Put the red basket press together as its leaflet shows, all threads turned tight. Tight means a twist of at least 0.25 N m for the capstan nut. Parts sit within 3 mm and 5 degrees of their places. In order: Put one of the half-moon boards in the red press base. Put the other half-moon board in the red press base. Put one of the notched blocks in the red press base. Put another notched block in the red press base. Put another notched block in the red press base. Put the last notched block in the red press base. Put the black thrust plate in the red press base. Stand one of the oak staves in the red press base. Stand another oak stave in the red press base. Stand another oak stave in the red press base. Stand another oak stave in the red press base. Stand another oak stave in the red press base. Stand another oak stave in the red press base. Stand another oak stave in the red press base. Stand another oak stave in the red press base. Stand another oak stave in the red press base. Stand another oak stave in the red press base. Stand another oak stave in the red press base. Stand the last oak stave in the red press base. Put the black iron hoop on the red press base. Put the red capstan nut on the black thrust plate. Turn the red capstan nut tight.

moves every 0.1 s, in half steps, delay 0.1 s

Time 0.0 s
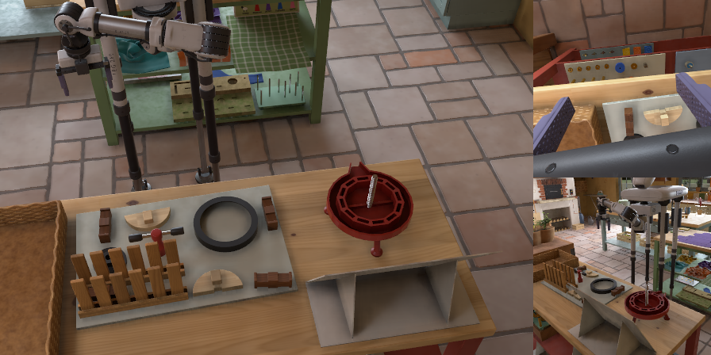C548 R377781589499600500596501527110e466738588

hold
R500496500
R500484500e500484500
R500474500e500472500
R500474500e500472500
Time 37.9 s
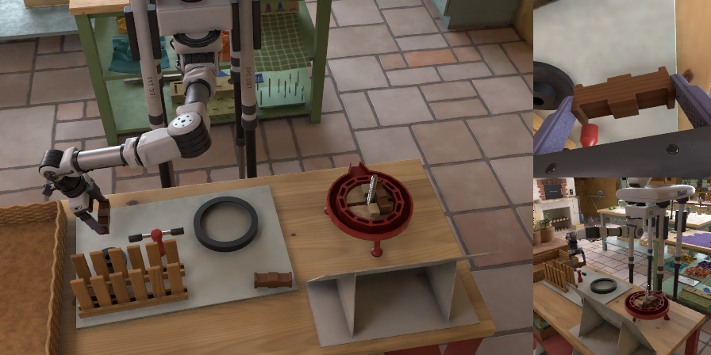C548 R389834522533594504487500599099e458757523

R580404504
R604430506
R619456507
R629480507
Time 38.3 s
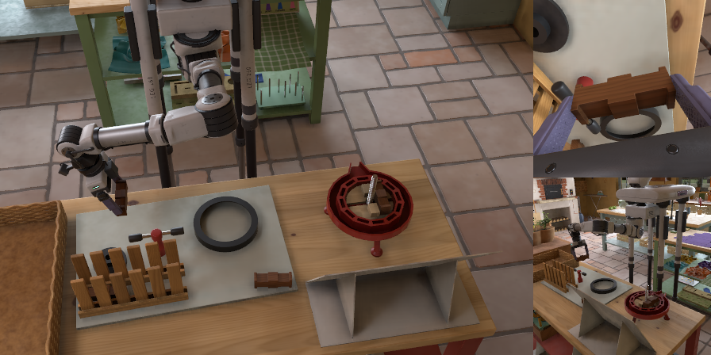C548 R409818523532594504487500599099e479746529

R632492508502498499500
R632498508
R631500506
R632500508
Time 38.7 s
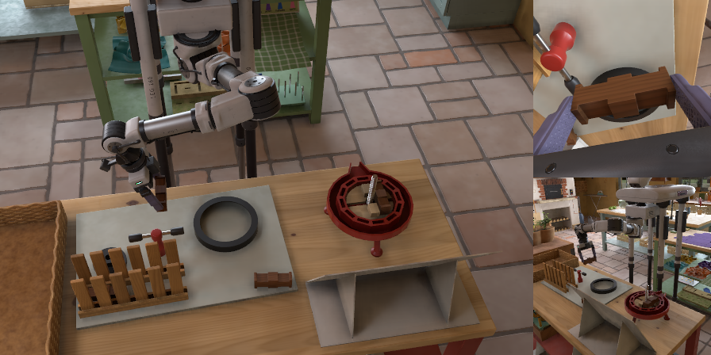C548 R436817524532594504486500599099e504744542

R632500508
R629500507e592504596
R629500507500498497500
R629500507
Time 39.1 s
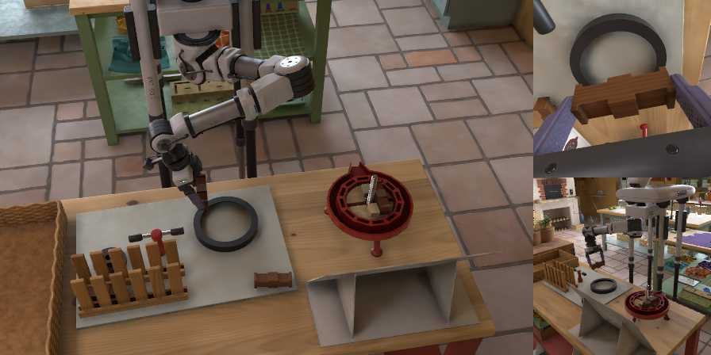C548 R464817525533594505486500599099e524744563

R631498506
R629498507500500500500
R629498507
R629500507
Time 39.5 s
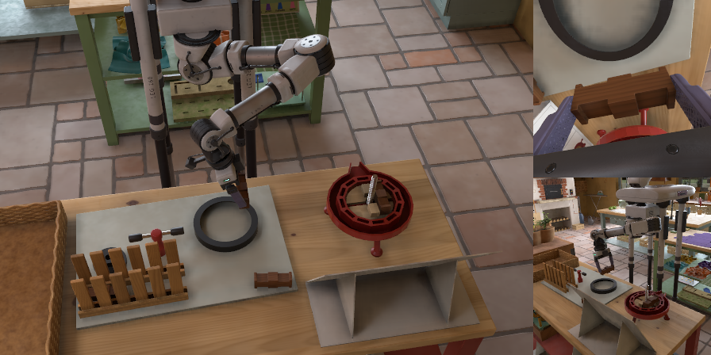C548 R491817527533594505486500599099e536744586

R631500506
R631498506502498499500
R631498506
R629498507
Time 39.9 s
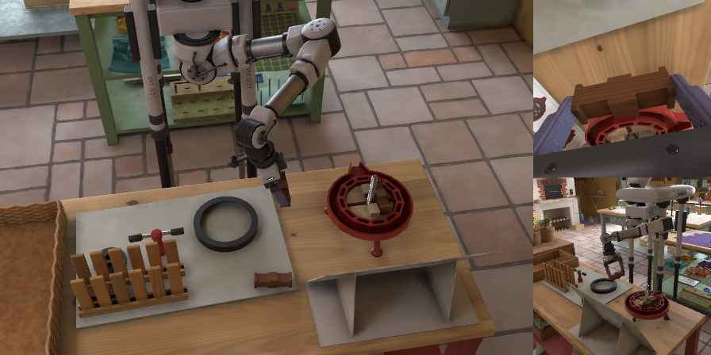C548 R519817528533594506485499599099e540746605

R631500506e508516559
R631500506
R630504504
R622512505
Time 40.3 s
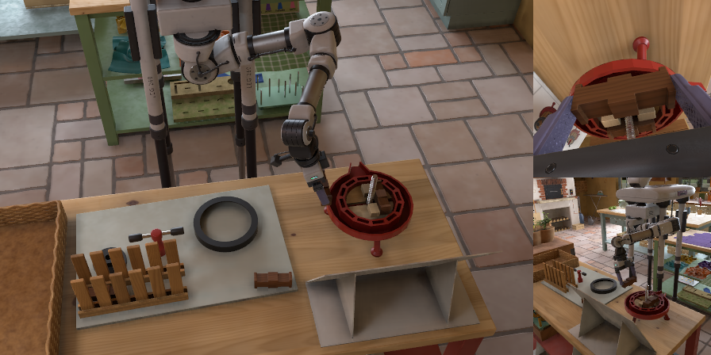C548 R547817529533594506485499599099e541749615

R612520505499498498500
R584530503
R550534501
R520524500
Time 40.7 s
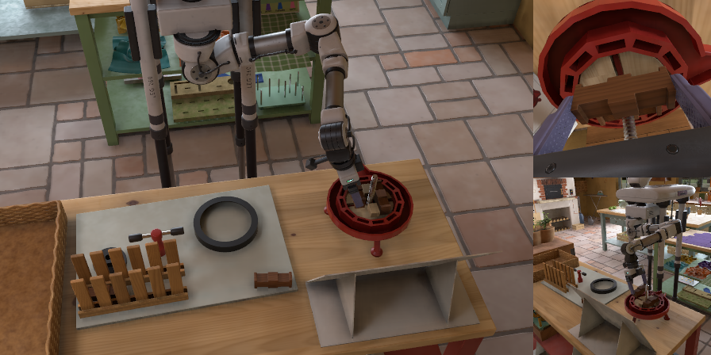C548 R565823530533594506484499599099e542753617

hold
R499500498
hold
hold
R503504500
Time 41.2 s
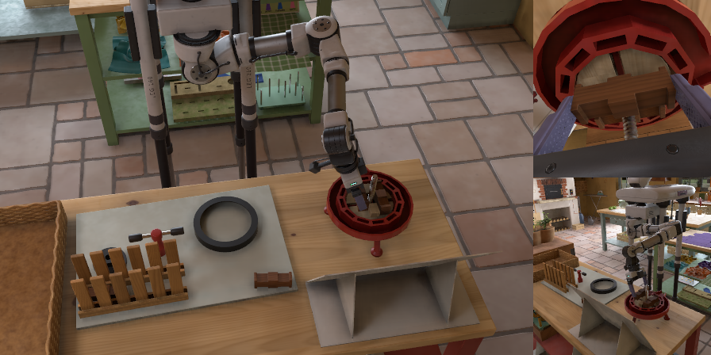C548 R566824530533594506484499599099e542754616

R507506500
R508508501
R506508501499500498500
R504510502
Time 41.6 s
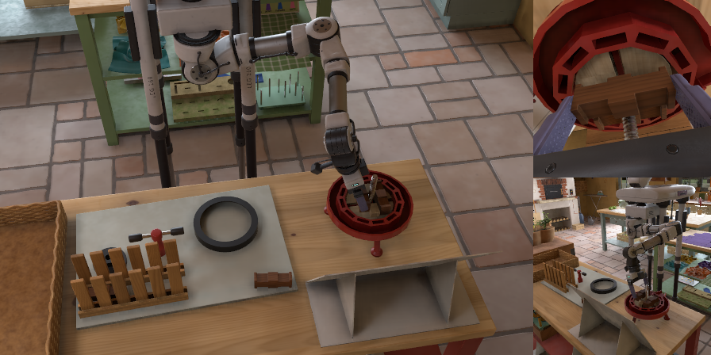C548 R567826530534594506484499599099e543755616

R503510500
R502510499
R502512499
R500512500
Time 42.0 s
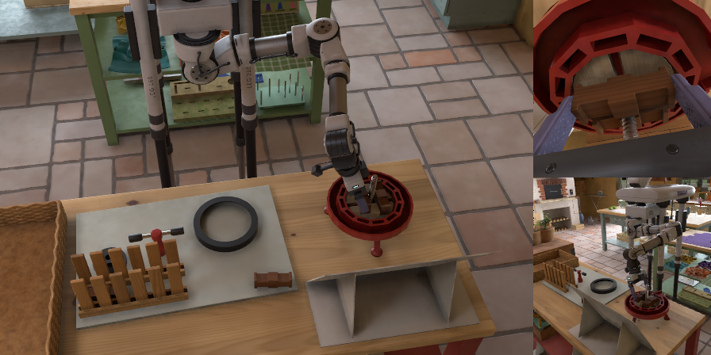C548 R568828530534594506484500599099e543756616

R500512500
R500510500
R500512500
R500510500
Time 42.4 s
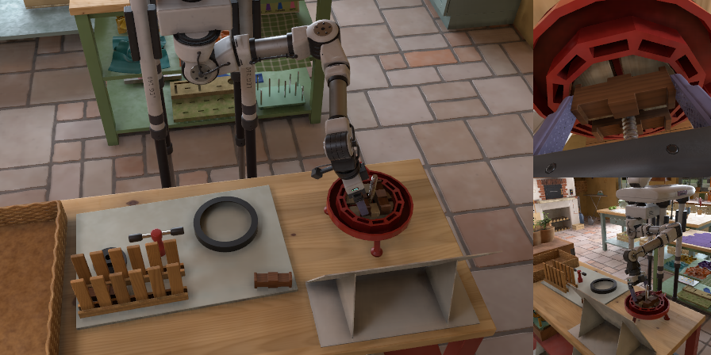C548 R568831530534594506484500599099e543757616

hold
hold
R500502500500500500511
hold
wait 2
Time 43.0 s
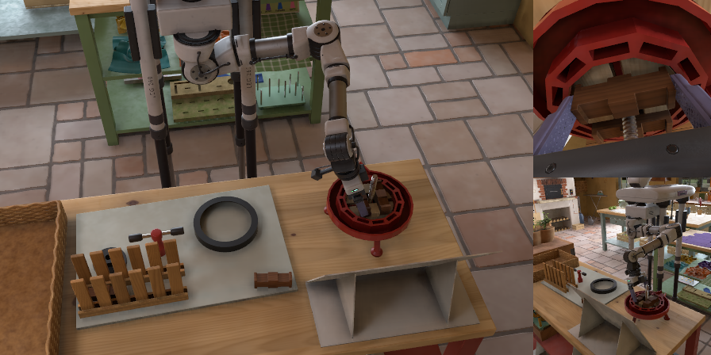C548 R568831530534594506484500599110e543757616

R497490500
R489468498
R478450494500498503500
R467446479500490503500e496480481
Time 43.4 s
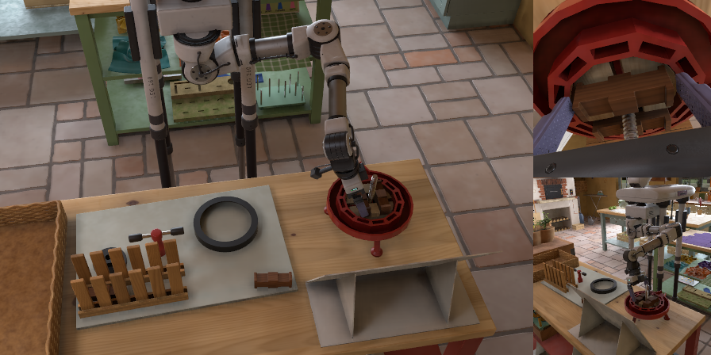C548 R566827530534594506484500599110e542754616

R454456461499476506500
R436478443497458510500
R422498431495446514500
R416512425493440515500
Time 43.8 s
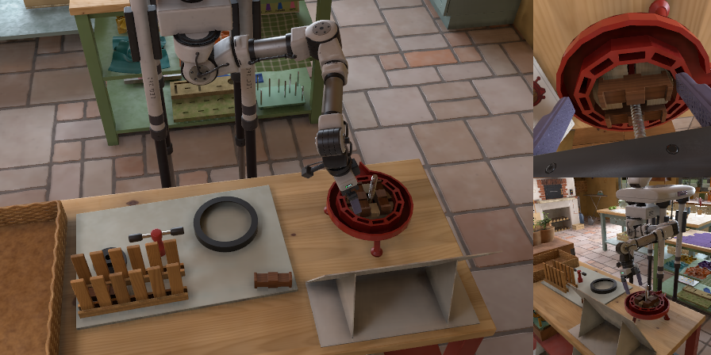C548 R555820521527596511462500593110e542754603

R415518424492438513500
R415522424489438513500
R415524424488438511500
R416524423487440509500
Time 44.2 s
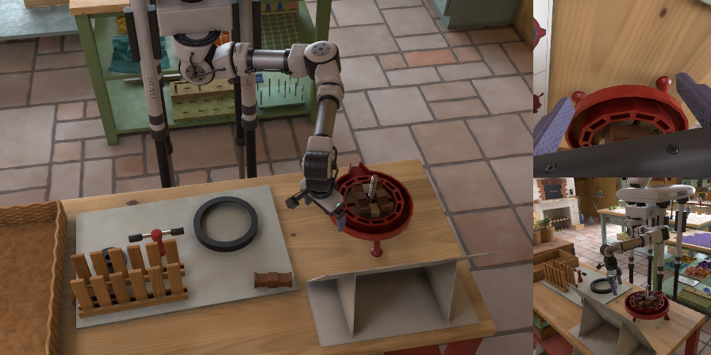C548 R537824505512598513426500567110e539759586

R418526421486440508500
R418528421485438506500
R421532422485440503500
R423538425485442503500
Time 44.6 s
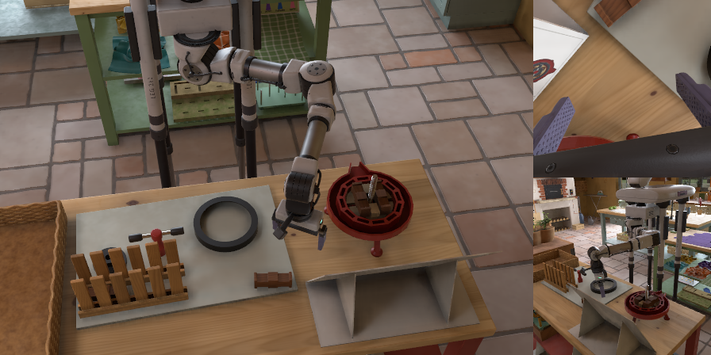C548 R519829489502600507404500528110e535764572

R434544434487450502500e477534452
R454546454491470501500e484536467
R476540473496486501500
R490522490
